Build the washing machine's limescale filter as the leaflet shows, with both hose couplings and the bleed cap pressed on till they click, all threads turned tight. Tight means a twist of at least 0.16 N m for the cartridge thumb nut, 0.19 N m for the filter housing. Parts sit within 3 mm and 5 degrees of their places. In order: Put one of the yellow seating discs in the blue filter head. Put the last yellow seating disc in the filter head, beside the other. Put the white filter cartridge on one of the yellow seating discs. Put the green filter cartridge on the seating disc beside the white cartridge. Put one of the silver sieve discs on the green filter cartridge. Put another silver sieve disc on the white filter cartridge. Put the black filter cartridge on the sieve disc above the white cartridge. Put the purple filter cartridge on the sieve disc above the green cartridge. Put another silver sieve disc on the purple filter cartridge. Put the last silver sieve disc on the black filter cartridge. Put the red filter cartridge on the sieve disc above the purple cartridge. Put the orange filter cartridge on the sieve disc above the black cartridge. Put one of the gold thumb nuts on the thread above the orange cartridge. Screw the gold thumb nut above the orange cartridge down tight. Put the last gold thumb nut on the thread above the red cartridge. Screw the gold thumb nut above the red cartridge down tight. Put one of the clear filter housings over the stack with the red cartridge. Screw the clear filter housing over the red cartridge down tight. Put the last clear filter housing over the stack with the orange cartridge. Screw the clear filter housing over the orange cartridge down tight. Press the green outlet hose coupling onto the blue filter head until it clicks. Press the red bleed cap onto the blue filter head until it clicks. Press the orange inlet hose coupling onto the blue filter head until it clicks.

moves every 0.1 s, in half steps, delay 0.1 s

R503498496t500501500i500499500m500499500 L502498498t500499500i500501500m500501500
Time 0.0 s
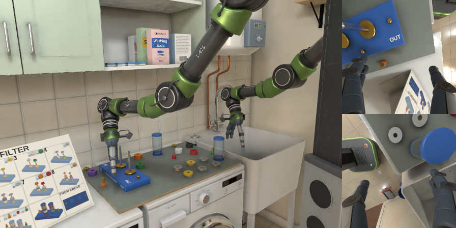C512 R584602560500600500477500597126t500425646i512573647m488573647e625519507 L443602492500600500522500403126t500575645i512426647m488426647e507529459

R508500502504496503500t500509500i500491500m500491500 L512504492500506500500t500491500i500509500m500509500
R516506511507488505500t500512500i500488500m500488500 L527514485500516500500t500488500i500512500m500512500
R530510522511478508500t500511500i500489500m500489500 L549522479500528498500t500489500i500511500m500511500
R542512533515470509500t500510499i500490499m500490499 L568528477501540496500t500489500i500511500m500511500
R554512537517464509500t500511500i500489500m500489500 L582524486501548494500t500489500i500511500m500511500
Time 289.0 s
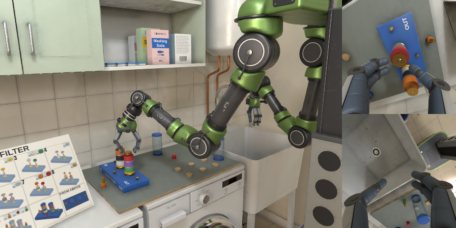C512 R620589604501600500514500401052t500465645i512534647m488534646e655589529 L453598522500600500402500479041t500530645i512471646m488472647e534577481

L495498495500450500500
L497498495500452500500
L497498495500454500500
L496496497500458500500
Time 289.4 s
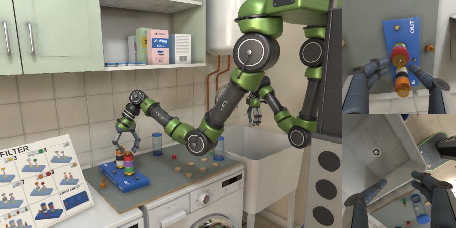C512 R620589604501600500514500401052t500465645i512534647m488534646e655589529 L452598522500600500411501454041t500530645i512471646m488471647e532575483

L498498498500462500500
L501498494500470500500
L506498491
L509498487
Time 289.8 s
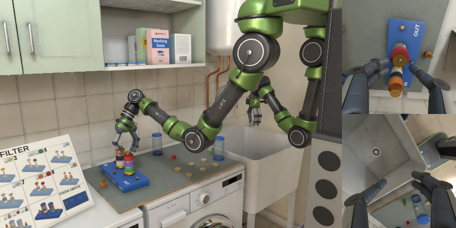C512 R620589604501600500514500401052t500465645i512534647m488534646e655589529 L451598521500600500422501438041t500530645i512471646m488471647e530574485

L511498486
L513498484
L513498484
L511498486
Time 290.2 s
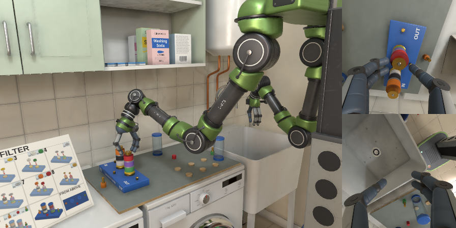C512 R620589604501600500514500401052t500465645i512534647m488534646e655589529 L453597520500600500423501436041t500530645i512471646m488471647e531575483

hold
hold
hold
hold
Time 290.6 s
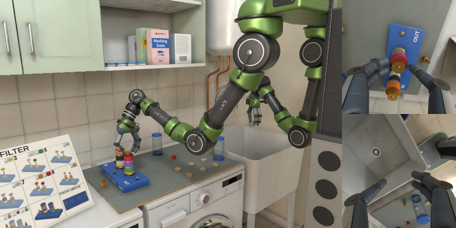C512 R620589604501600500514500401052t500465645i512534647m488534646e655589529 L454597518500600500423501436041t500530645i512471646m488471647e532575483

hold
L502500498t500495500i500504501m500505500
L502502500
Lt500495500i500504500m500505500
Lt500495500i500505500m500505500
Lt500495500i500506500m500505500
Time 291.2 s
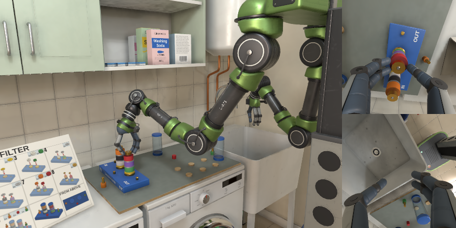C512 R620589604501600500514500401052t500465645i512534647m488534646e655589529 L454598518500600500423501436031t500524645i512475647m488477647e532575483

Lt500495500m500505500
Lt500495500i500505500m500505500
Lt500501500i500506500m500505500
Lt500501500m500500499
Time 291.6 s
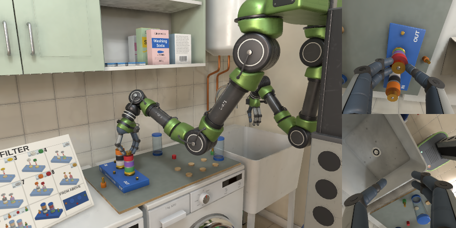C512 R620589604501600500514500401052t500465645i512534647m488534646e655589529 L453598518500600500423501436023t500521646i512481647m488480647e532575483

Li500505500
Lt500498499i500501499m500502499
Lt500486495i500509496m500512497
Lt500477490i500516493m500518494
L500498498500502502500t500481493i500514495m500516495
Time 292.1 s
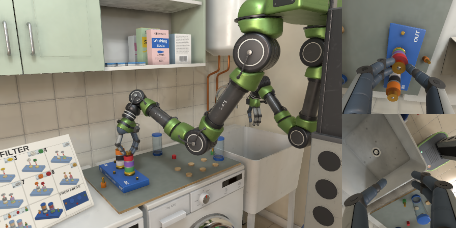C512 R620589604501600500514500401052t500465645i512534647m488534646e655589529 L454598518500600500423501436020t500520645i512484646m488481646e532575483

L500498498500512502500t500479491i500516494m500518494
L500498498500526502500t500476489i500519492m500521492
L500498500500538500500
L500498500500542500500t500473487i500522490m500524490
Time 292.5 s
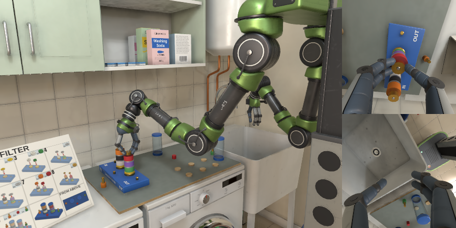C512 R620589604501600500514500401052t500465645i512534647m488534646e655589529 L453598518500600500419500441018t500519644i512484646m488482646e533576482

L500498500500534500500t500470484i500524488m500526488
Lt500467482i500527487m500528487
hold
Lt500468482i500524488m500529486
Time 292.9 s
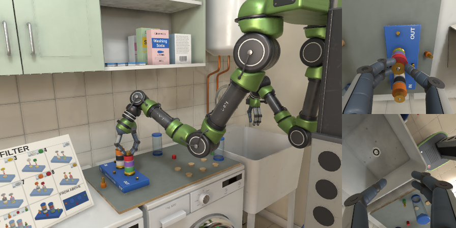C512 R620589603500600500514500401052t500465645i512534647m488534646e655589529 L454598518501600500411501455017t500518644i512487645m488482646e534577480

Li500523489
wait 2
L499500504500504502500
L499504506500506502500
L498506508500514502500
L496508507500520502500
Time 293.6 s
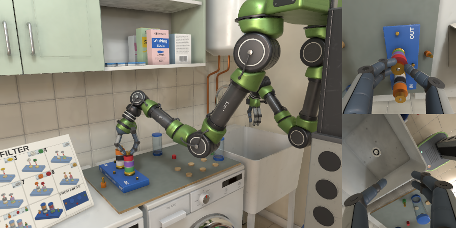C512 R620589603500600500514500401052t500465645i512534647m488534646e655589529 L454598518500600500410500456016t500518644i512487645m488482646e534577480

L496508509500528500500
L498508510500530500500
L498508510500526500500
Lt500469483i500522489m500531485
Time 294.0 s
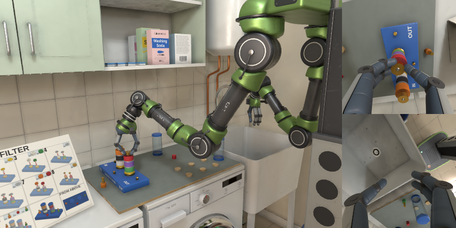C512 R620589603500600500514500401052t500465645i512534647m488534646e655589529 L453598518500600500406500466017t500518644i512487645m488482646e534578479

hold
hold
hold
L501508504500506500500
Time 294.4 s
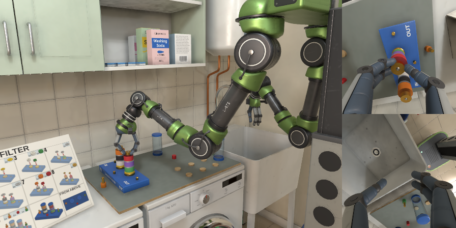C512 R620589603500600500514500401052t500465645i512534647m488534646e655589529 L453599518500600500404500471017t500518644i512486645m488482646e535578479

L502508500500506500500
L502508500500510500500
L502510498500512500500
L502510498500514500500
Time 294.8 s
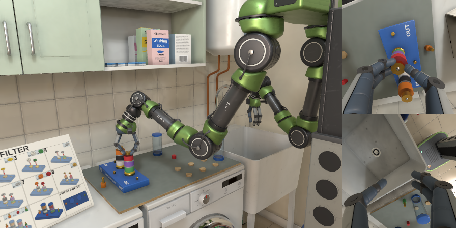C512 R620589604500600500514500401052t500465645i512534647m488534646e655589530 L453599518500600500403500474017t500518644i512486645m488482646e535578479

L502510498500514500500
hold
L502508498500506500500
hold
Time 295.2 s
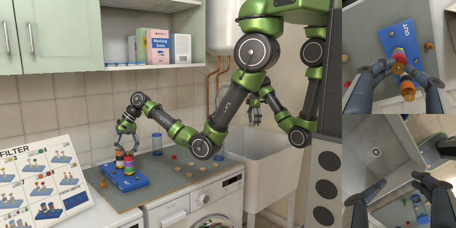C512 R620589604500600500514500401052t500465645i512534647m488534646e655589529 L453599518500600500402500480017t500518644i512485645m488483646e535579478

hold
L502502498t500476489i500519492m500522490
L502494498t500492497i500507498m500508497
L502490498t500501500i500499500m500499500
L504484499t500502500i500498500m500498500
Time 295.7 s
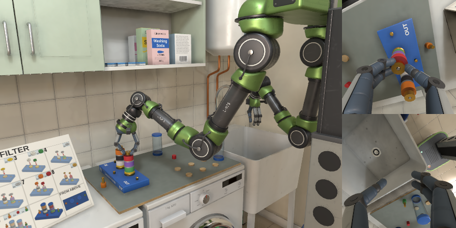C512 R620589604501600500514500401052t500465645i512534647m488534646e655589529 L453598518501600500402501481019t500520644i512484646m488482646e535579478

L519468506500504500500t500503500i500497500m500497500
L539452518500506502500t500503500i500496500m500497500
L574452537500512500500t500513500i500485500m500487500
L604462553500514500500t500521501i500477501m500480501
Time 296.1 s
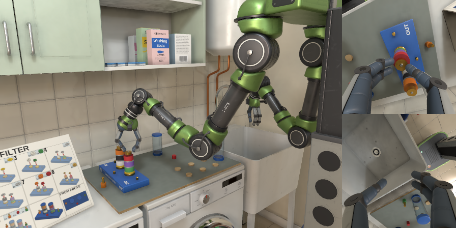C512 R620589604501600500514500401052t500465645i512534647m488534646e655589529 L457593520500600500401500483029t500525644i512479646m488477646e536579479

L626478564500518500500t500524501i500474501m500476501
L636492567500520500500t500516500
L641500571500520500500t500508500
L641504571500520498500m500496499
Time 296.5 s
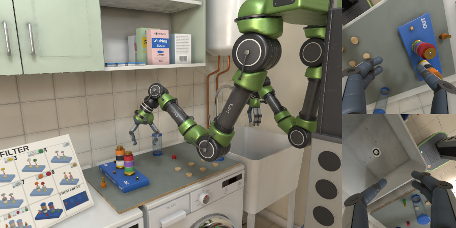C512 R620589604501600500514500401052t500465645i512534647m488534646e655589529 L477591530499600500400499493075t500547645i512454647m488455647e546582480

L641504571500520498500
L641504571500520498500
L641504571500520498500
L641504571500522498500
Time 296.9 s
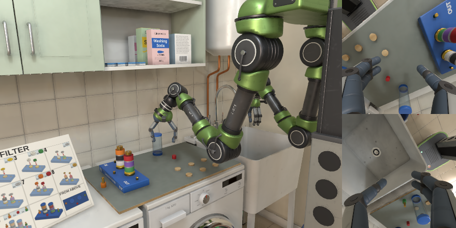C512 R620589604501600500514500401052t500465645i512534647m488534646e655589529 L498591541500600500400500504077t500548645i512453647m488453646e555584481

L641504571500522498500
L641504571500522498500
L641504571502520500500
L639504568500520500500
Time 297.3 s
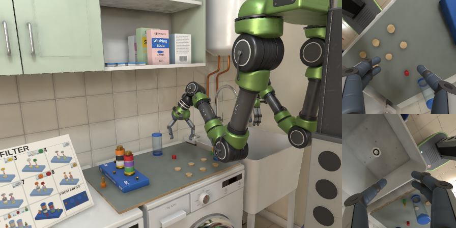C512 R620589604501600500514500401052t500465645i512534647m488534646e655589529 L520592552500600500401500515077t500548645i512453647m488453646e562585482

L639506568500520498500
L639504570500520498500
L641504571500520498500
L639504570500520498500
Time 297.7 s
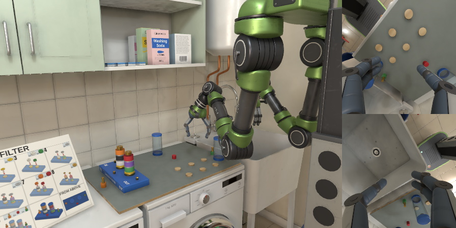C512 R620589604501600500514500401052t500465645i512534647m488534646e655589529 L541593563500600500403500525077t500548645i512453647m488453646e568584486

L636506567500520498500
L626504564502520498500
L604504551502516498500
L577504535502512500500
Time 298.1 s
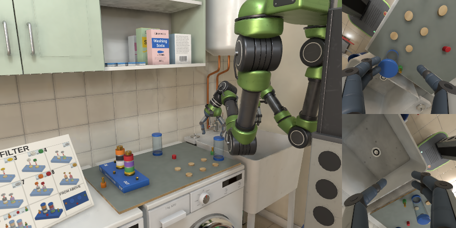C512 R620589604500600500514500401052t500465645i512534647m488534646e655589529 L561594572500600500406500535077t500548645i512453647m488453646e574582492

L547504519
L523502509
hold
hold
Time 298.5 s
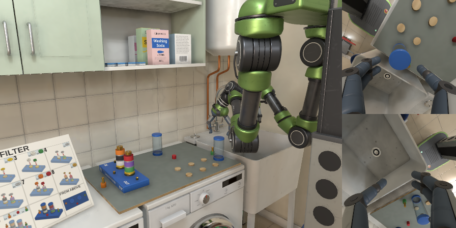C512 R620589604500600500514500401052t500465645i512534647m488534646e655589529 L567595575500600500407500537077t500548645i512453647m488453646e576581493

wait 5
L497498495
hold
hold
hold
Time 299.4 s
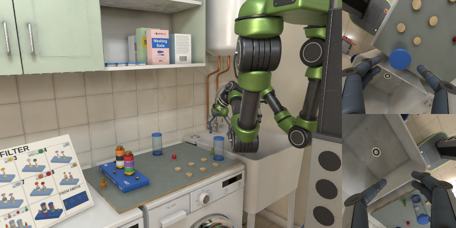C512 R620589604500600500514500401052t500465645i512534647m488534646e655589529 L566594575500600500407500538077t500548645i512453647m488453646e576581493

hold
L499544496t500495500i500504500m500505500
L497588495
L497616495t500495500i500504500m500505500
L495614495t500495500i500505500m500505500
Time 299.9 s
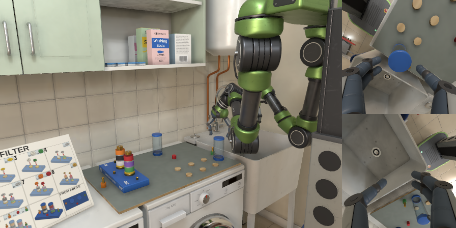C512 R620589604500600500514500401052t500465645i512534647m488534646e655589529 L566602575500600500407500538070t500544645i512456647m488457646e576583489

L497592495t500495500i500505500m500505500
L497570495t500495500i500505500m500505500
L499546496t500495500i500505500m500505500
L499528496t500495500i500505500m500505500
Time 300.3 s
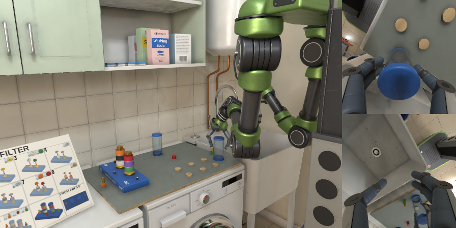C512 R620589604500600500514500401052t500465645i512534647m488534646e655589529 L565616575500600500407500538060t500539645i512461647m488462646e575584485

Lt500495500i500505500m500505500
Lt500495500i500505500m500505500
Lt500501500i500505500m500499500
Lt500497499i500503499m500502500
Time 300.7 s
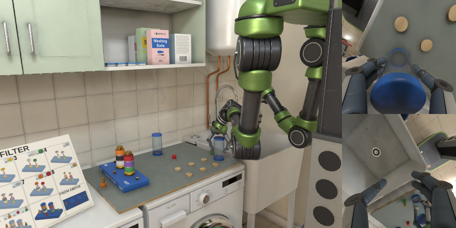C512 R620589604500600500514500401052t500465645i512534647m488534646e655589529 L565618574500600500407500538052t500535646i512465647m488465647e575585485

L500496498t500488497i500509498m500509498
L495490495t500479495i500514497m500516497
L476476485500496500500t500477494i500517496m500517496
L450462472500492500500i500518496m500518496
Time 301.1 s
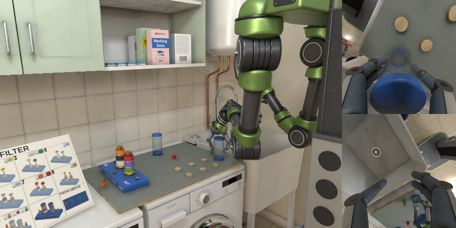C512 R620589604500600500514500401052t500465645i512534647m488534646e655589529 L565618574500600500407500538050t500533645i512466647m488466646e575585484

L417452455500486498500
L393446442500484500500
L375446433500480500500
L369446429500480500500
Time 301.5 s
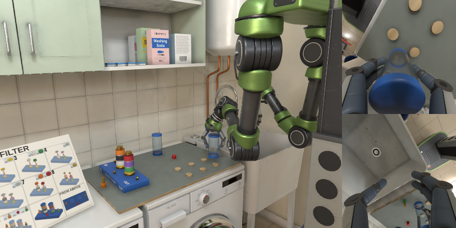C512 R620589604500600500514500401052t500465645i512534647m488534646e655589529 L553611568500600500405500531049t500533645i512467647m488466646e571586481

L366448427500478500500
L366450427500478500500
L366450427500478502500
L366450427500478502500
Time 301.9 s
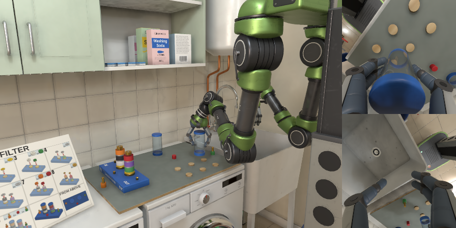C512 R620589604500600500514500401052t500465645i512534647m488534646e655589529 L532603558501600500402501520049t500533645i512467647m488466646e566586479

L366450427500478502500
L366450427500480502500
L366450427500480502500
L366450427500480502500
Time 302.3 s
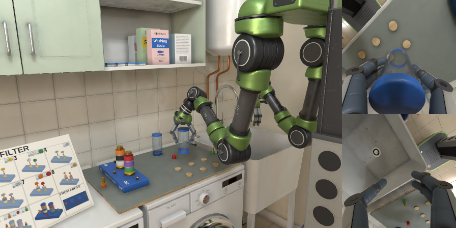C512 R620589604500600500514500401052t500465645i512534647m488534646e655589529 L512596548501600501400501509049t500533645i512467647m488466646e559585479

L368450427498478502500
L368450427498478500500
L368450427500478500500
L366450427500478500500
